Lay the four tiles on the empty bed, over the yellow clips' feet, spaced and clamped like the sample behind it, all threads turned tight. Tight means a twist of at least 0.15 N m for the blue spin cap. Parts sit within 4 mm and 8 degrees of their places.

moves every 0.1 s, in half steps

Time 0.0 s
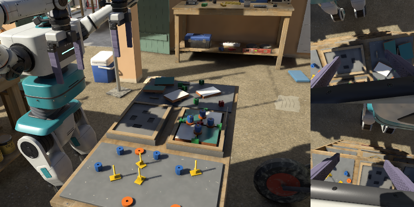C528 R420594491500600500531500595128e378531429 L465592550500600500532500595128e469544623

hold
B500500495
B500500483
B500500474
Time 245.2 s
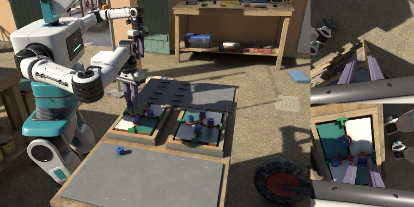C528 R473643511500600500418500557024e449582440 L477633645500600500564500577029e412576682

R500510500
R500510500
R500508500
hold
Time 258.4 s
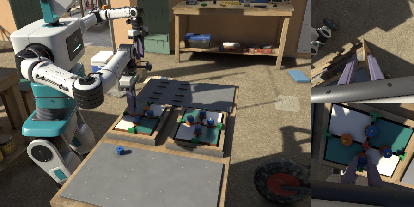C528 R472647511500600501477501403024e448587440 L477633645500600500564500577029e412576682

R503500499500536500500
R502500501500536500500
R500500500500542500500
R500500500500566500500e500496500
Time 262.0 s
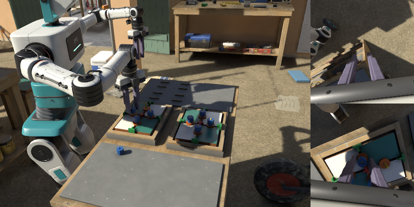C528 R473647511500600501568499573036e448585440 L477633645500600500564500577029e412576682

R500500500498392499500
R500500500498394499500
R502500501500394500500e502492501
R501500498500400500464
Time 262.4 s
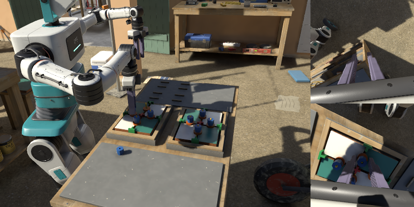C528 R473647511500600501495499600036e448584440 L476633645500600500564500577029e412576682

R501498498501432498500
R498500499500468500500
R500500500500490500500
R500500500500506500500
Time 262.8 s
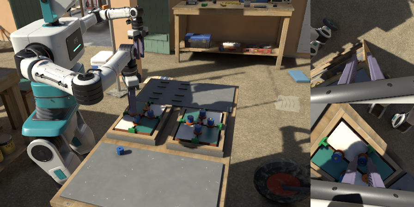C528 R473647511500600501472499596024e448584440 L477633645500600500564500577029e412576682

R500500500500546500500
R500502500500586500500
R500502500499604502500
R500500500499608502500
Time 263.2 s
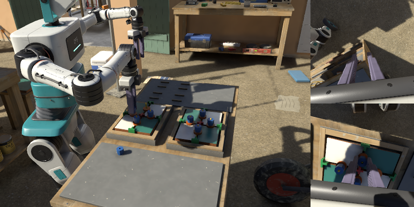C528 R473647511500600501535500594024e448585440 L476633645500600500564500577029e412576682

R500502500500608500500
R500502500500608500500e500498500
R500500500502610501500
R502500501502610501500
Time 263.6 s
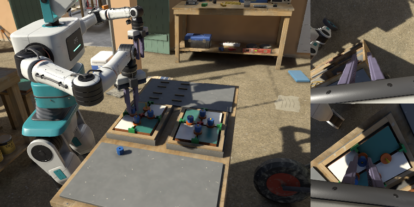C528 R473647511500600501592500538024e448585440 L477633645500600500564500577029e412576682

R502502501500608500500
R502502501500608500500
R502502501501608498500
R502502501501608498500
